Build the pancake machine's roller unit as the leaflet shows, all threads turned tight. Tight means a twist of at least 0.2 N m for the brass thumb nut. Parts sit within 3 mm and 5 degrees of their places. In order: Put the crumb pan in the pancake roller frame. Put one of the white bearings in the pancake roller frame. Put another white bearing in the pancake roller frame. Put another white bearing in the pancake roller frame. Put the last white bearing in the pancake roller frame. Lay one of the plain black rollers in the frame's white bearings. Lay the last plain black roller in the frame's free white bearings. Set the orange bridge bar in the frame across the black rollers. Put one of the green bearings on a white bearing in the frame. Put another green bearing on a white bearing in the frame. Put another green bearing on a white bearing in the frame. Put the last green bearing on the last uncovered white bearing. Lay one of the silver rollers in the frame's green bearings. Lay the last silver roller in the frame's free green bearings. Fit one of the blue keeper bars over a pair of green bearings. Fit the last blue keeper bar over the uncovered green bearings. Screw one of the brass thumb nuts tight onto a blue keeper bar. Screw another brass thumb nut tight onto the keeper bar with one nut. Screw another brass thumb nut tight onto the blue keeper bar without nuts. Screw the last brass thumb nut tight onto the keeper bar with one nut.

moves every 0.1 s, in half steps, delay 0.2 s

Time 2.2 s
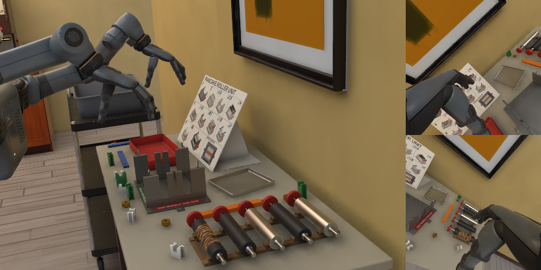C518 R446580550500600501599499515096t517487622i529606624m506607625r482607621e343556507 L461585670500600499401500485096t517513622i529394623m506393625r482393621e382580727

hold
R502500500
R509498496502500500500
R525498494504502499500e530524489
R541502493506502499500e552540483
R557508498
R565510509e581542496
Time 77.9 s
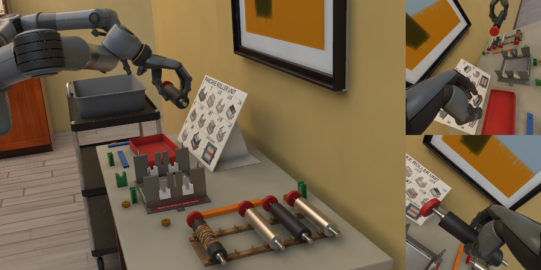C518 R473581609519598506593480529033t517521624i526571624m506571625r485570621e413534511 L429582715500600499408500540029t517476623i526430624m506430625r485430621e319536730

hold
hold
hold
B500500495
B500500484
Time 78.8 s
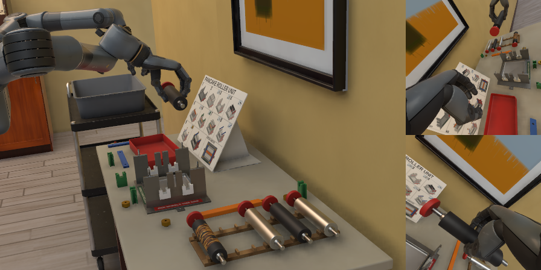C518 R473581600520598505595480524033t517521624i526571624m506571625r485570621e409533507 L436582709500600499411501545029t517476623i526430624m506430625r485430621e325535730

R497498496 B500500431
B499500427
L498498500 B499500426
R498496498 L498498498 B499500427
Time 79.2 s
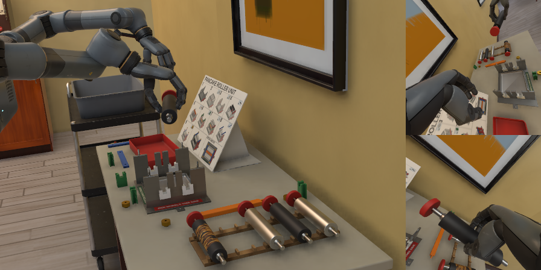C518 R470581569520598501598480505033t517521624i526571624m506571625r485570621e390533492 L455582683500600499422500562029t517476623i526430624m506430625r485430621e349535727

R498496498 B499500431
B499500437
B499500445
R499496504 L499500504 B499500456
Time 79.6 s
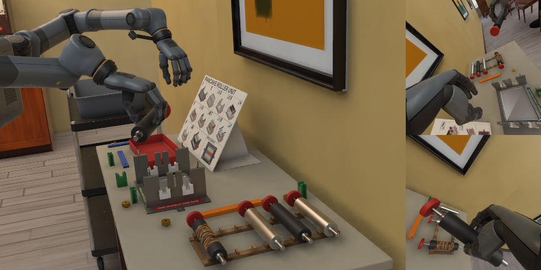C518 R459581537520598497597480483033t517521624i526571624m506571625r485570621e364533479 L470582651499600499437500578029t517476623i526430624m506430625r485430621e376535718

B500500470
L499500506 B500500484
R503498506 L499500508 B501500496
B510500501
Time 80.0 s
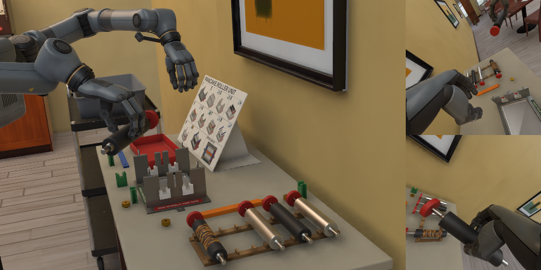C518 R450581520520598494594480471033t517521624i526571624m506571625r485570621e346533474 L475582632500600499447500585029t517476623i526430624m506430625r485430621e392535708

B523500502
B536500504
B547500507
B554501507
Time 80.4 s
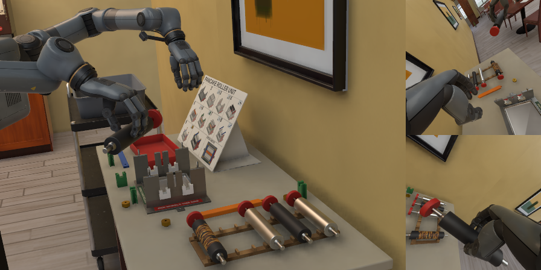C518 R455580519520598494593479470033t517521624i526571624m506571625r485570621e349533472 L480581630500600499448501585029t517476623i526430624m506430625r485430621e398535706

R506500501 B558501507
R499496504 B557501506
B551501504
B544501503
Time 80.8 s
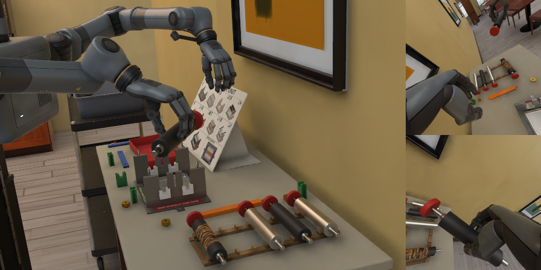C518 R481581514519598494594480471033t517521624i526571624m506571625r485570621e373533467 L506582625499600499447500585029t517476623i526430624m506430625r485430621e420535702

B533501502
B520501502
B507501503
B500501508
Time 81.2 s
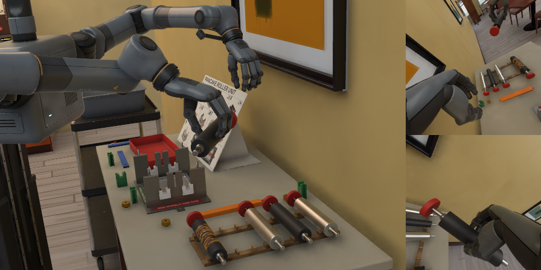C518 R499581510519598494594480472033t517521624i526571624m506571625r485570621e392533463 L523582622499600499447500585029t517476623i526430624m506430625r485430621e439535698

B498501519
L494496503 B499501534
R505500503 B500501547
L507504505 B501501557
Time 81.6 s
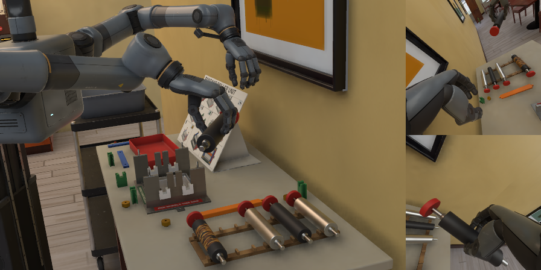C518 R501580516520598495595479476033t517521624i526571624m506571625r485570621e398533464 L520581629500600499443500582029t517476623i526430624m506430625r485430621e437535700

B501501565
R497496505 B500501571
L492496501 B500501574
R494494501 L492498501 B500501575
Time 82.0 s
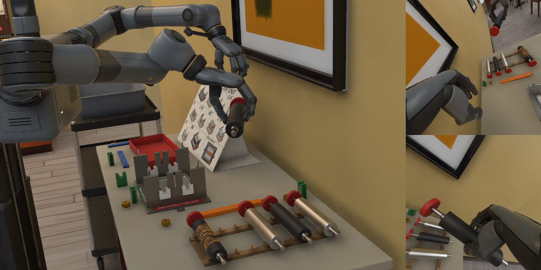C518 R514581542520598499598480493033t517521624i526571624m506571625r485570621e419533471 L512582657499600499429500571029t517476623i526430624m506430625r485430621e418535710

B500501572
B500501567
B500501559
L499498496 B500501550
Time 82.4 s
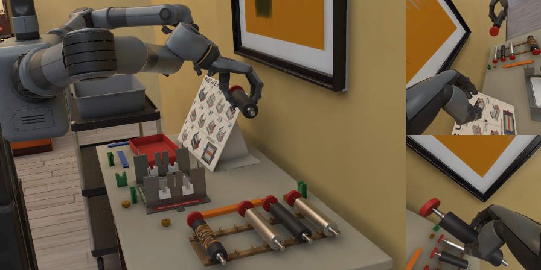C518 R520581576520598503597480515033t517521624i526571624m506571625r485570621e445533486 L493582687500600499415501553029t517476623i526430624m506430625r485430621e389535718

R497496496 B500501538
B499501525
R499498494 L501498496 B499501511
R501498492 L503498495
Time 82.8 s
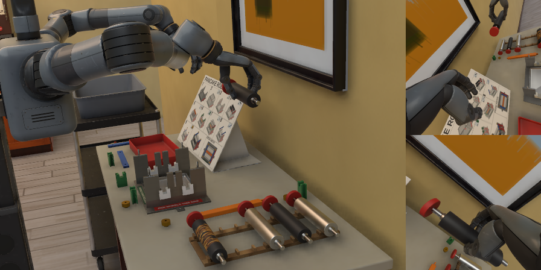C518 R521581598519598506594480529033t517521624i526571624m506571625r485570621e460533499 L478582704500600499409501541029t517476623i526430624m506430625r485430621e369535720

hold
hold
R498498502
hold
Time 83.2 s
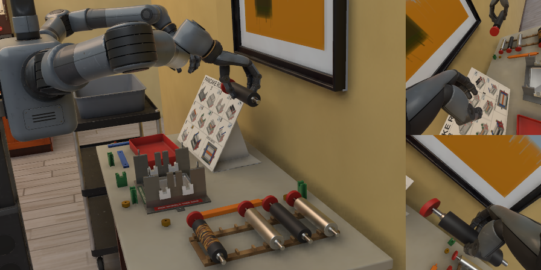C518 R521581599519598506593480530033t517521624i526571624m506571625r485570621e461533500 L477581704500600499408500540029t517476623i526430624m506430625r485430621e366535720

L498500500
hold
hold
hold
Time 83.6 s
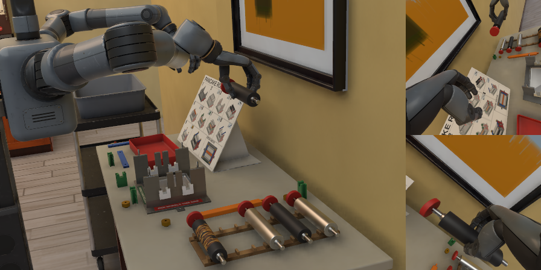C518 R520581599519598506593480530033t517521624i526571624m506571625r485570621e461533500 L477582705500600499408501540029t517476623i526430624m506430625r485430621e367535720

B500500500
hold
hold
hold
hold
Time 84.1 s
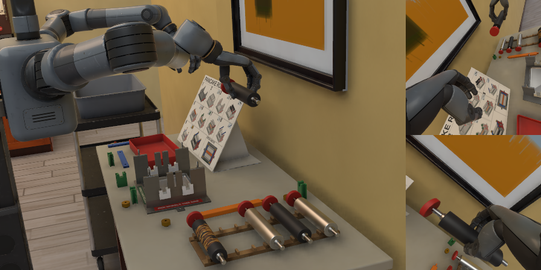C518 R521581599519598506593480530033t517521624i526571624m506571625r485570621e461533500 L477582705500600499408500540029t517476623i526430624m506430625r485430621e367535720

hold
R494500503500494502500
R491504508499484504500
R485510517497468507500
R478516522496456511500
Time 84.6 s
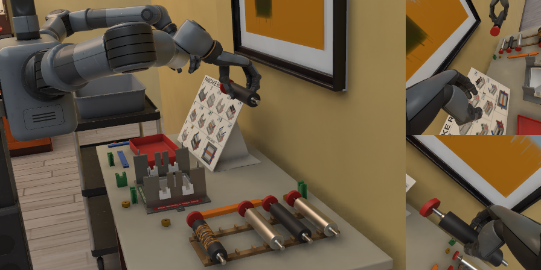C518 R520581599518598507592481533033t517521624i526571624m506571625r485570621e461533500 L477582705500600499408500540029t517476623i526430624m506430625r485430621e367535720

R472520527492444514500
R469522534490436512500
R464524537490432510500
R462528535490432510500
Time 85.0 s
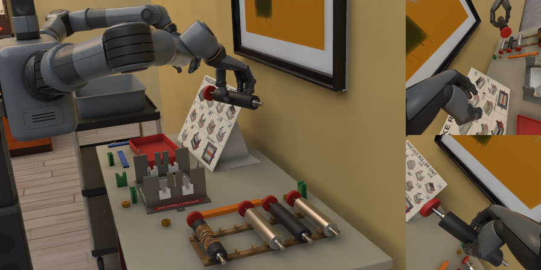C518 R515586605507600506575491565033t517521624i526571625m506571625r485570621e461533500 L477582704500600499408500540029t517476623i526430624m506430625r485430621e367535720

R461528533489432508500e524496530
R459528534491430504500
R455528532490430502500
R453530531492430501500
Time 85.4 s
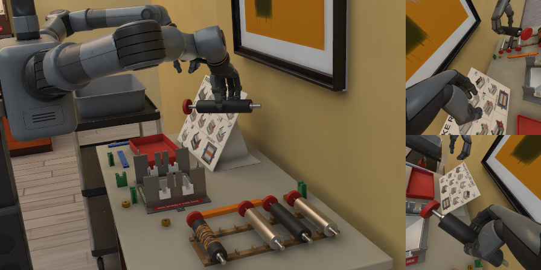C518 R506592612499600499533501594032t517522623i526570624m506571625r485570621e465533505 L477582705500600499408500540029t517476623i526430624m506430625r485430621e367535720

R452530527494430501500
R450532525496430499500
R447532524498428498500
R445534522500428500500e525530548
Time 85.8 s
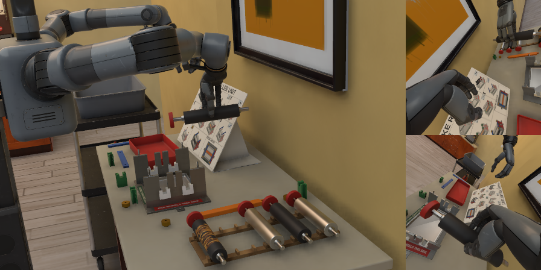C518 R496599619501600494480506598032t517522623i526570624m506571625r485570621e472537514 L477582705500600499408500540029t517476623i526430624m506430625r485430621e366535720

R440536519505430503500e520530543
R440536515507432505500e518534544
R437538511507430507500e516538546
R435538510508432511500e514540546
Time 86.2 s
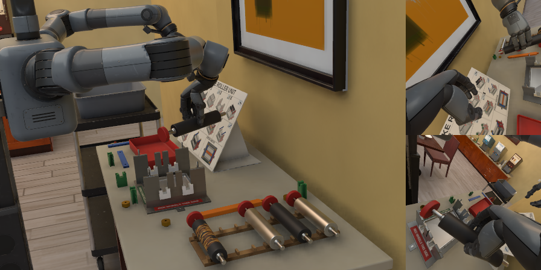C518 R483608624503600496432505574032t517522623i526570624m506571625r485570621e477544524 L477582705500600499408500540029t517476623i526430624m506430625r485430621e366535720

R434540508507432515500e511542553
R434540508507432517500e508544559
R434540508505434517500e504548568
R436540507501436518500e500540571
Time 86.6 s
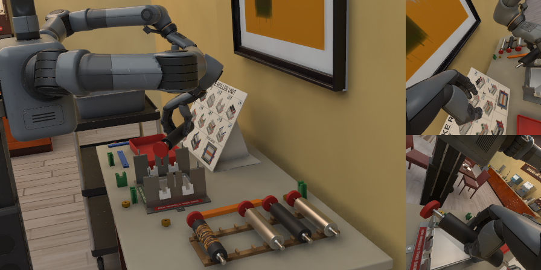C518 R469617626494600501404494529032t517522623i526570624m506571625r485570621e480553535 L477582704500600499408500540029t517476623i526430624m506430625r485430621e367535720

R440540507499440516500
R450538507498450513500
R468532504499470506500
R486526500500488502500
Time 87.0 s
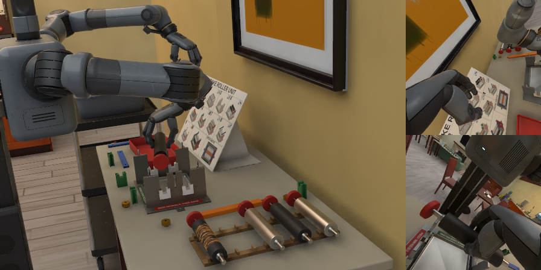C518 R455626627481598497403481482032t517522623i526570624m506571625r485570621e481562550 L477582705500600499408500540029t517476623i526430624m506430625r485430621e367535720

R498514498
R500504498500500500500
hold
hold
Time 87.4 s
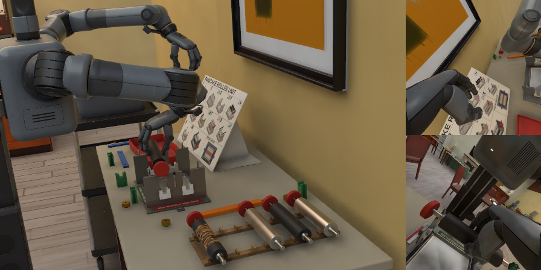C518 R452631628480598495406479473032t517522623i526570624m506571625r485570621e479567556 L477582705500600499408500540029t517476623i526430624m506430625r485430621e366535720

hold
hold
R500510500494496499500
R498526502489492498500
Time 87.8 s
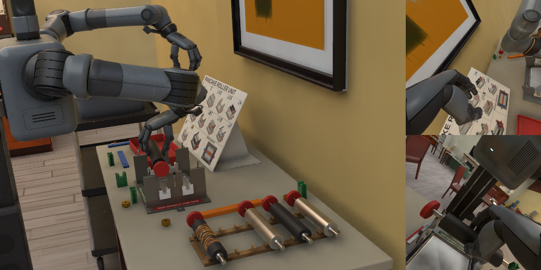C518 R452631628480598494406479473032t517522623i526570624m506571625r485570621e479567556 L477582705500600499408501540029t517476623i526430624m506430625r485430621e367535720

R497546505e491518530
R498562502496498499500i499483496r499496499e488526524
R500560498e489528516
R500550498e490524512
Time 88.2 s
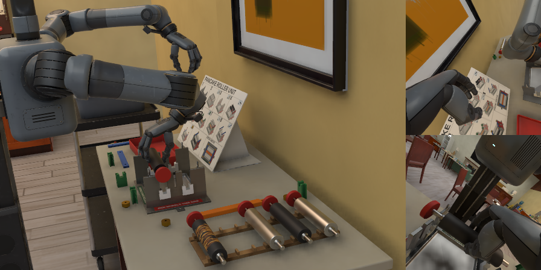C518 R452639628481597489407478471032t517522623i526570624m506571625r485570621e478569561 L477582705500600499408500540029t517476623i526430624m506430625r485430621e367535720

R500538498e493516507
R500526498
R498520500
R498514500i499483495r499497499
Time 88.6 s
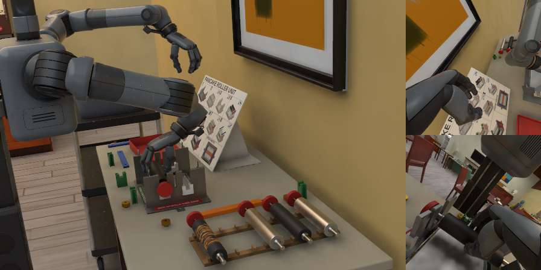C518 R452650628481597488407478471032t517522623i526570625m506570625r485570621e476575564 L477582704500600499408500540029t517476623i526430624m506430625r485430621e366535720

R500508500
hold
hold
Rt502525493i500487497m500492498r499498500
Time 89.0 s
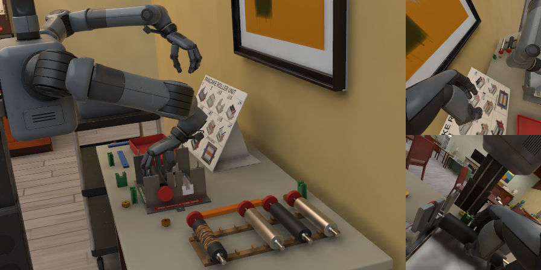C518 R452653628481597488407478471032t517522623i526570625m506571625r485570621e475577565 L477582705500600499408500540029t517476623i526430624m506430625r485430621e367535720

R500496500t501509498i500496499m500497499r500499500
Rt500499500i500501500m500501500r500501500
R500494500t500499500i500501500m500501500r500501500
R500492500t500499500i500502500m500502500r500502500
R498490498t500498500i500502500m500503500r500503500
R498482498t500494500i500505500m500505500r499506500
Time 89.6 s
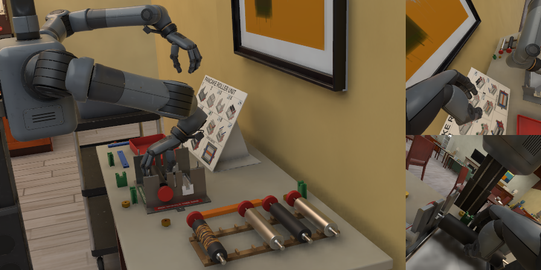C518 R452652628481597488407478471036t517520624i526572625m506572625r485571621e475576565 L477582705500600499408500540029t517476623i526430624m506430625r485430621e367535720

R500468500t500491500i501507500m500508500r499508500
R502440500t500495500m500505500
R504414499500502500500t500499500e517456483
R517400493499516494500e522442464
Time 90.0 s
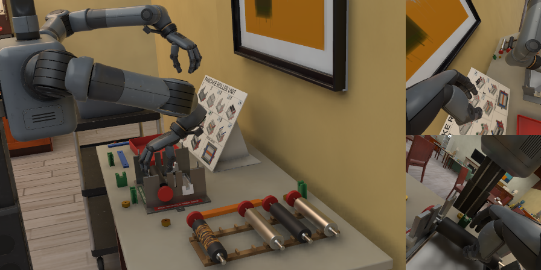C518 R451648628481597488407478471047t517514624i526577625m506577625r485577621e476574564 L477582705500600499408501540029t517476623i526430624m506430625r485430621e367535720

R529400483496532487500e522436441
R544434474491548483500e516446430
R555472468489560482500e508458421
R561494465486566480500
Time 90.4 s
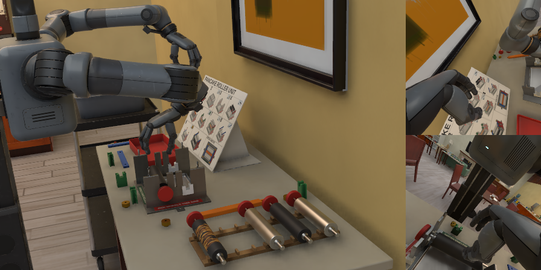C518 R455627626485598489403483483050t517513624i527580625m506580625r484580621e480562555 L477582705500600499408501540029t517476623i526430624m506430625r485430621e366535720

R563500465487566482500
R563502465487566484500
R562500463487568484500e490468431
R562500461489568486500e484468434
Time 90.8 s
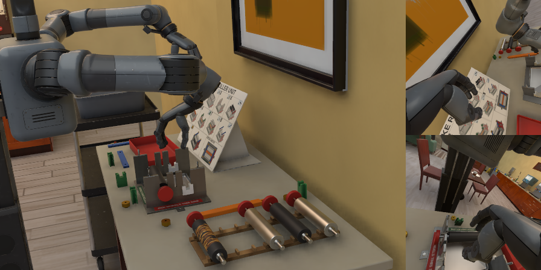C518 R468624619493599485405498531050t517513624i527580625m506580625r484580621e481555538 L477582704500600499408501540029t517476623i526430624m506430625r485430621e367535720

R564500458490568488500e481472436
R565502454490568490500e477470439
R565500452492568489500
R566500450494570489500
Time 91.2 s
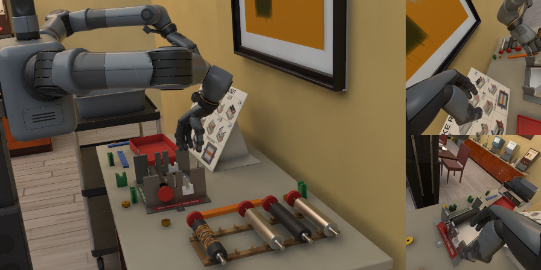C518 R482624610494598479434512575050t517513624i527580625m506580625r484580621e478548524 L477581705500600499408501540029t517476623i526430624m506430625r485430621e367535720

R566500448496570489500
R567500443496570489500
R567500441498568488500
R568500439502568487500
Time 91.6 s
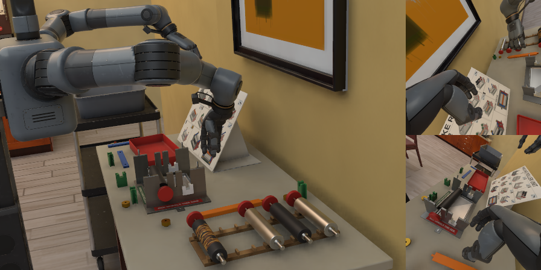C518 R497624599490597479483520597050t517513624i527580625m506580625r484580621e471543511 L477582705500600499408501540029t517476623i526430624m506430625r485430621e367535720

R570500435504570487500
R571500431505570485500e462484460
R572500426507568483500
R574498422510566478500
